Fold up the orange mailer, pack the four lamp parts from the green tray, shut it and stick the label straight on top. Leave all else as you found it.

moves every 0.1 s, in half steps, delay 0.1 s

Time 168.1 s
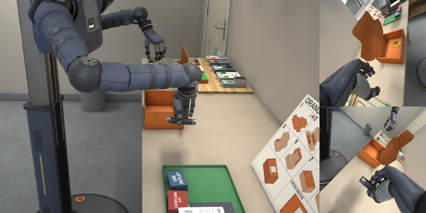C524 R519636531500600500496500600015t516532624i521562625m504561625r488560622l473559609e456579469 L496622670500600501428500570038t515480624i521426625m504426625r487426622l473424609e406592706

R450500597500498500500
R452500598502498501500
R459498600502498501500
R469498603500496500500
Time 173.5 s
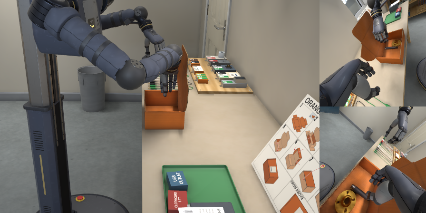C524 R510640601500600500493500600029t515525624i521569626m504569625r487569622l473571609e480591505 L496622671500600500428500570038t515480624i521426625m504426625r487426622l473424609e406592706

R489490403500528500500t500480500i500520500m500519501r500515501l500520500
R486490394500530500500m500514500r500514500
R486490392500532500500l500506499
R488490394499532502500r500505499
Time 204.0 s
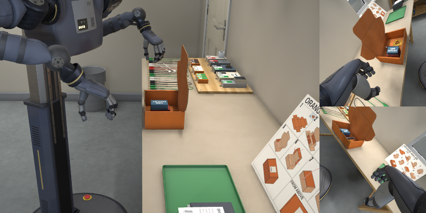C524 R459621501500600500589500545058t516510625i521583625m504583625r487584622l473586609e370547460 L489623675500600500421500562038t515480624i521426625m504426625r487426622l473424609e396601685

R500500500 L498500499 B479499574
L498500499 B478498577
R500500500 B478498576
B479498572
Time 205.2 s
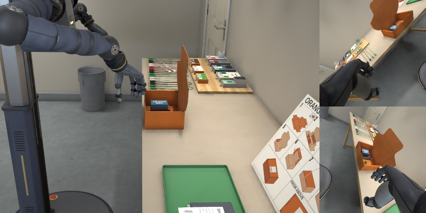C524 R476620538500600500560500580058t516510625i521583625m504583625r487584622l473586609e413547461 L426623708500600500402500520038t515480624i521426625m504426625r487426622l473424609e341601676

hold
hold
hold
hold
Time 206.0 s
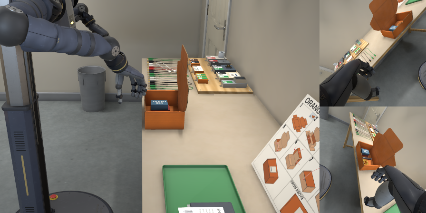C524 R478622538500600501559499581058t515510625i521583625m504583625r487584622l473585609e415549461 L429623706500600500403500524038t515479624i521427625m504427625r487427622l473424609e342602677

R605534515520484505500t500511500i500489500m500489500r500489499l500490500 L580516432501536503500t500491499i500504500m500502500
R606536517521482505500t500503500m500495500l500496500 L581516431502538501500t500499500i500501500m500501500
R601534520521482505500t500503500m500498500l500497500 L579514430500538500500t500493499i500504500m500503500
R591530519518484504500t500503499i500498499 L577514429500538500500t500503500i501500500m500501500e592524563
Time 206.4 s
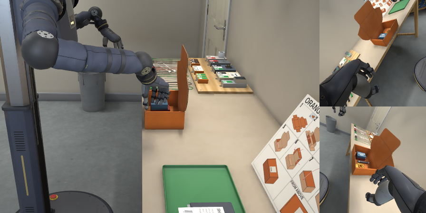C524 R500629541494599516549489587033t515522625i521570626m504570625r487571621l473573609e431564466 L445627692499600501412499548027t515473624i521431625m504430625r487430622l472428609e353605691

R580526515516486503500t501509498i500495499m500497499 L579516430500538500500i500499500e603522557
R554518508510492501500t500501500i500501500m500499500 L582516429500538500500t500504501e610520548
R527510503504496499500 L580514428500536500500e618518538
R509504499 L577514429500536500500e621518523
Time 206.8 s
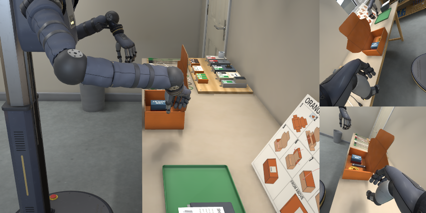C524 R517634546488596527540480590026t515527624i521568625m504569625r487570621l473572609e446577477 L465631674498600503432497573030t515475624i521431625m504431625r487430622l472428609e382611706

L577514429500538500500e623518504
L580514428500538500500e625518488
L582514427500538500500e622516472
L582516427498538499500e617514460
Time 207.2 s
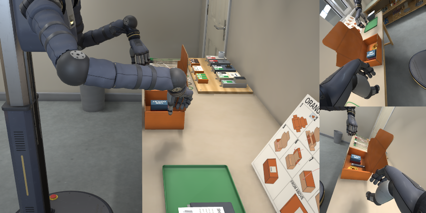C524 R517635546489596527539480590030t515525624i521569625m504569625r487570621l473572609e446577477 L481634659498600504455495589030t515475624i521431625m504431625r487430622l472428609e409614704

L582514429498538499500e614508452
L577514429500536500500
L575512430501536498500
L564512442501530498500
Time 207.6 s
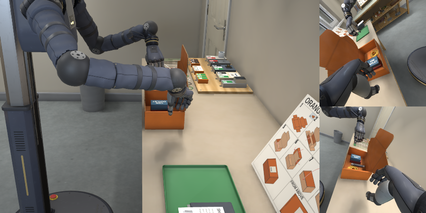C524 R517635545489596527539480590030t515525624i521569625m504569625r487570621l473572609e446577477 L499638644499600505482495598030t515475624i521431625m504431625r487430622l472428609e433614693

L552514454500524500500
L531522471500516500500
L516530484
L506538496499502497500
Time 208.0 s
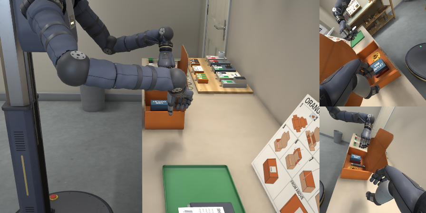C524 R517635545489596527539480590030t515525624i521569625m504569625r487570621l473572609e446577477 L509642635499600506498494600030t515475624i521431625m504431625r487430622l472428609e443612687

L500544500
L499544502500500500500
L500540500
L500524500
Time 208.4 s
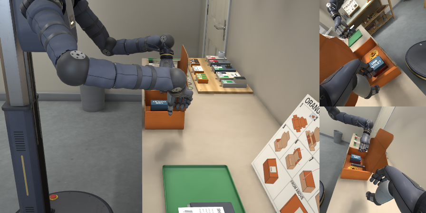C524 R517635545489596527539480590030t515525624i521569625m504569625r487570621l473572609e446577477 L509650635500600505499495600030t515475624i521431625m504431625r487430622l472428609e441614686

hold
hold
hold
hold
R528502503504512506500 Lt500495500i500504500m500505500r500505500l500505500
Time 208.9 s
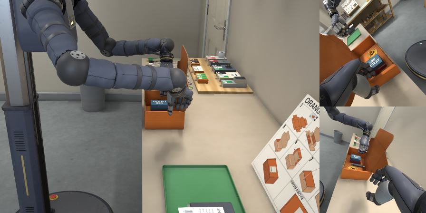C524 R517635545489596527539480590030t515525624i521569625m504569625r487570621l473572609e446577477 L509653635500600505499495600030t515475624i521431625m504431625r487430622l472428609e441614685

R557504507509524511500
R566504510510528514500e536510529 Lt500495500i500504500m500505500r500505500l500506500
R563504513508528513500 Lt500495500i500504500m500505500r500505500l500506500
R548504521506522508500 Li500504500m500505500r500505500l500506500
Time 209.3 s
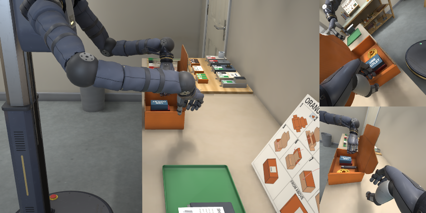C524 R530635548486592535558479579030t515525624i521569625m504569625r487570621l473572609e453580483 L509653635500600505499495600018t515469625i521435625m504437625r487436622l472435609e441614685

R528504531502512505500 L498500499t500496500i500504500m500505500r500506500l500506500
R514502541501506503500 Lt500495500i500504500m500505500r500506500l500506500
R507500549 Li500504500m500505500r500506500l500506500
R502500537 Lt499500500i500504500m500505500r500506500l500506500
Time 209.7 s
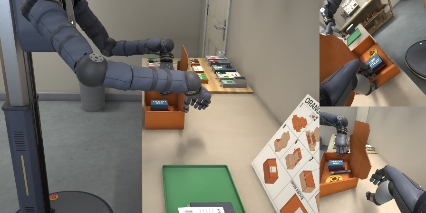C524 R534636556485591538563479575030t515525624i521569625m504569625r487570621l473572609e458582488 L509653635500600505499495600009t515466625i521441625m504443626r487444622l472442609e441614685

R500500517 Li500505500m500500499r500505500
R499500504 Lt500500499i500505500m500500499r500501499
Li500505500
Lt501489497i500504498m500502499r500503499l500501500
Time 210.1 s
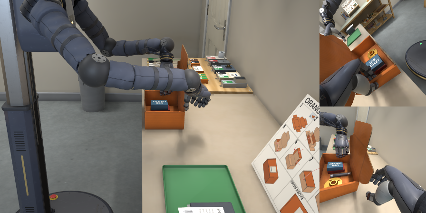C524 R534636559485591538563479575030t515525624i521569625m504569625r487570621l473572609e458582488 L509653634500600505499495600008t515467625i521445626m504444625r487446622l472446609e441614685

Lt503472489i499512494m500507497r501503499
Lt505459479i499520490m500511495r501505498
Lt506457475i499523488m501512494r501507497
Lt506458476
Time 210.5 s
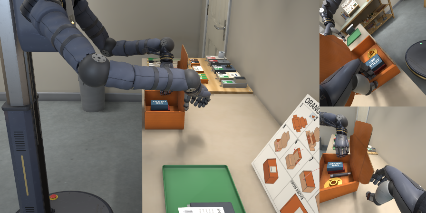C524 R534636559485591538563479575030t515525624i521569625m504569625r487570621l473572609e458582488 L509653635500600505499495600004t515463624i519445625m504445625r487446622l472447610e441614685

hold
L500500500r502508497
L500508500
R496500501 L500516500
R475500500497508501500 L498520499
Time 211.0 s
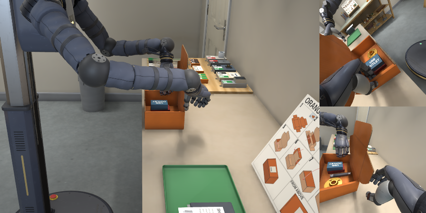C524 R534636559485591538563479575030t515525624i521569625m504569625r487570621l473572609e458582488 L509653635500600505499495600003t516463624i520445625m506445624r488446622l472447609e441614685

R453502503494518504500 L500524500
R440504507493526508500 Lt506458475m499511495r500506497
R440504513494532511500e468458457
R448502522497534509500i500499500
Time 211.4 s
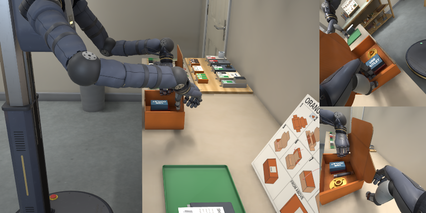C524 R525636559487592536572484568030t515525624i521570625m504569625r487570621l473572609e452578481 L509653634501600505499495600003t516464624i520446625m505446624r488446622l472447609e441614685

R458502530501536509500e479486480
R466500537504536508500e477518492 L499522502
R476498540506536506500i500498500
R483496545506536502500
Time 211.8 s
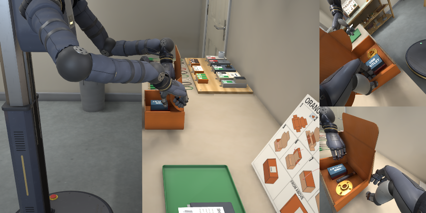C524 R515636564492592538588489546030t515525624i521570625m504569625r487570621l473572609e447575476 L509653634501600505499495600003t516463624i520445625m504446624r487446621l472447609e441614685

R489496549504536499500i501498500
R497498552502536494500
R506498551499538489500
R514498551498538487500
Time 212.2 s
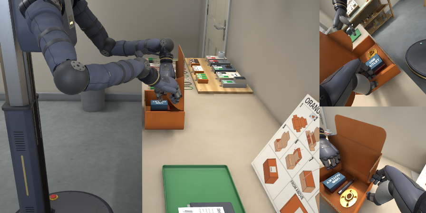C524 R512635575506591542597486518029t515525624i521568625m504569625r487570621l473572609e444591483 L509653634501600505499495600003t516463624i520445625m504446624r487446621l472447609e441614685

R521500550496536486500
R526502547488532485500
R529506544480526485500i501502500
R533508539474522485500
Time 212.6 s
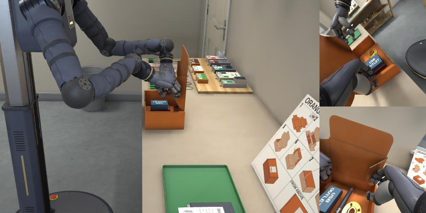C524 R515635583523591535597476496029t515525624i521567625m504569625r487570621l473572609e445602494 L509653634501600505499495600003t516463624i520445625m504446624r487446621l472447609e441614685

R536508531470518488500
R541508523472512490500i500502500
R545512516477508492500e532502549
R543512511485506495500i500502500m500501500e526496534
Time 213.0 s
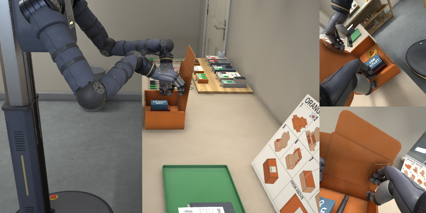C524 R523636590537592512593464490029t515525624i521569625m504568625r487570621l473572609e453609512 L509653634501600505499495600003t516463624i520445625m504445624r487446621l472447609e441614685

R538510507491504497500
R527508503494502498500
hold
Rm500502500
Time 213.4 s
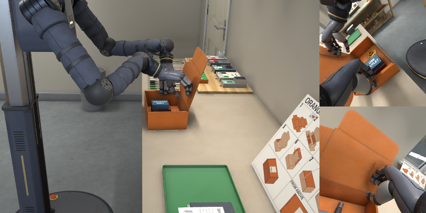C524 R529637591540591505591461490029t515525624i521568625m504568625r487570621l473572609e456608516 L509653634501600505499495600003t516463624i520445625m504445624r487447621l472447609e441614685

R503504499i499503501
R489500496501500503500m500502501
R471498492503498503500i499503501m500502501
R460494488502490505500
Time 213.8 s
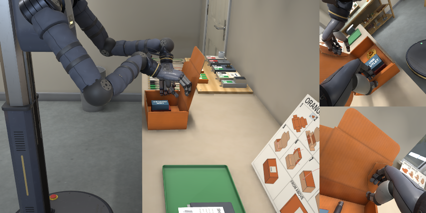C524 R525636590540592507592461490030t515525624i520569625m504570625r487570621l473572609e454609514 L509653634501600505499495600003t516463624i520445625m504445624r487447621l472447609e441614685

R457492483500482506500i500502501
R460492480497474509500m500499500
R465494479492468510500e492464436
R467496480490464509500i501500500e497456435
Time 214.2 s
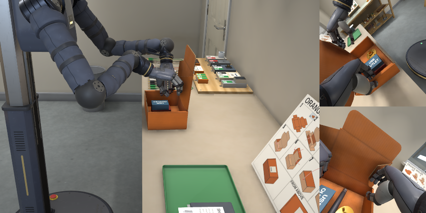C524 R517634586534593511594465504031t515525624i520571626m504570626r487570621l473572609e451606505 L509653634501600505499495600003t516463624i520445625m504445624r487447621l472447609e441614685

R467500480492464510500
R466500482492464510500i501499499
R467504485490464509500
R467506486490464509500
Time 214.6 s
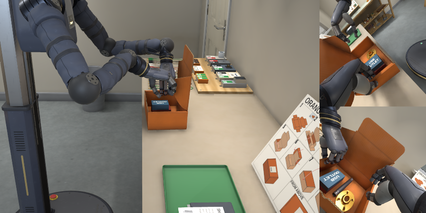C524 R508634582525596512591473532030t515525624i521570626m504569626r487570621l473572609e449597493 L509653634501600505499495600003t516463624i520445625m504445624r487447621l472447609e441614685

R468506487492464510500i500499500
R470508488492464510500
R477510488491464508500
R487508489492464506500
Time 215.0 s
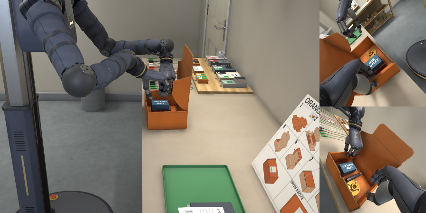C524 R500636579515598511578482560030t515525624i521569625m504569626r487570621l473572609e448586483 L509653634501600505499495600003t516463624i520445625m504445624r487447621l472447609e441614685

R497506490492464506500
R503504492492464506500e520454490
R504504495492464506500
R504506495492464504500
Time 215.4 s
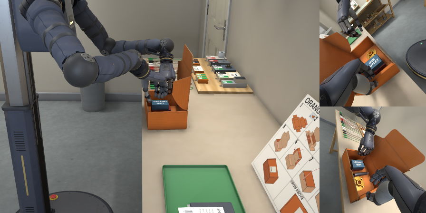C524 R499636577510599508562488577030t515525624i521569625m504569626r487570621l473572609e450580481 L509653634501600505499495600003t516463624i520445625m504445624r487447621l472447609e441614685

R504506495492464504500
R504506495492462506500
R503506497492462506500
R503506499492462504500
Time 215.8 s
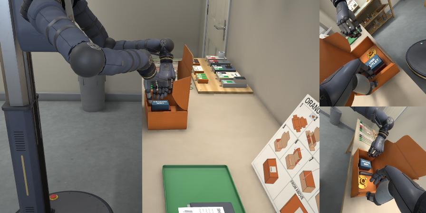C524 R499637576505600504539494592030t515525624i521569625m504569626r487570621l473572609e455572481 L509653634501600505499495600003t516463624i520445625m504445624r487447621l472447609e441614685

R503506499492464504500
R503508499492464506500
R503508497492462506500
R505506498492462504500
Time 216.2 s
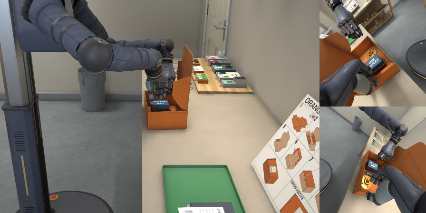C524 R498639575502600499512501599030t515525624i521569625m504569626r487570621l473572609e460570484 L509653634501600505499495600003t516463624i520445625m504445624r487447621l472447609e441614685

R504506499492466504500
R504506501495478502500
hold
R502502501
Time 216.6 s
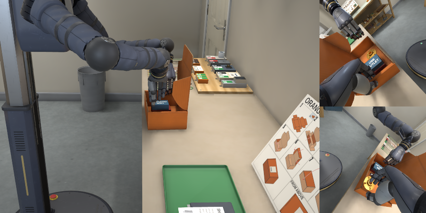C524 R499639574500600495492505600030t515525624i521569625m504569626r487570621l473572609e464570488 L509653634501600505499495600003t516463624i520445625m504445624r487447621l472447609e441614685

hold
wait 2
R506502500
R508502501
hold
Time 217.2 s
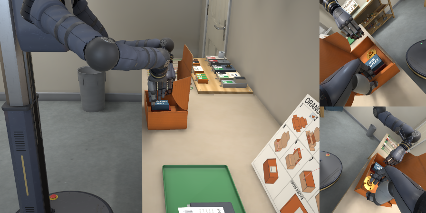C524 R499640574500600495492505600030t515525624i521569625m504569626r487570621l473572609e464570488 L509653634501600505499495600003t516463624i520445625m504445624r487447621l472447609e441614685

hold
hold
R517520500500494500500
R528538499500490500500
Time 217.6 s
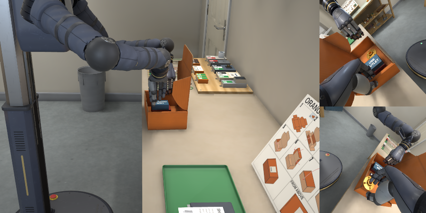C524 R500641574501600495490505599030t515525624i521569625m504569626r487570621l473572609e465571489 L509653634501600505499495600003t516463624i520445625m504445624r487447621l472447609e441614685

R522544499
R511544499500498500500
R504544499e503514510
R504540501
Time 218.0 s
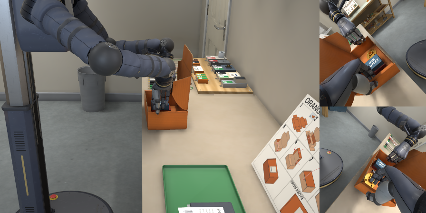C524 R502649574501600495487505599030t515525624i521569625m504569626r487570621l473572609e466575492 L509653634501600505499495600003t516463624i520445625m504445624r487447621l472447609e441614685

R506524502
hold
hold
hold
hold
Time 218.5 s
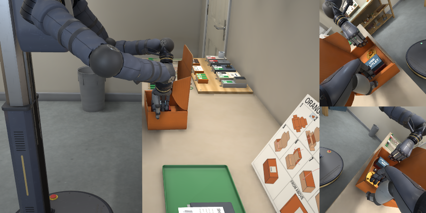C524 R503653574501600495487505599030t515525624i521569625m504569626r487570621l473572609e466576493 L509653634501600505499495600003t516463624i520445625m504445624r487447621l472447609e441614685

Rt500504500i500496500m500495500r500497500l500496500
Rt500505500i500495500m500494500r500496500l500495500
Rt500505500i500495500m500494500r500496500l500495500
Rt500505500i500495500m500494500r500496500l500495500
Rt500504500i500495500m500494500r500496500l500494500
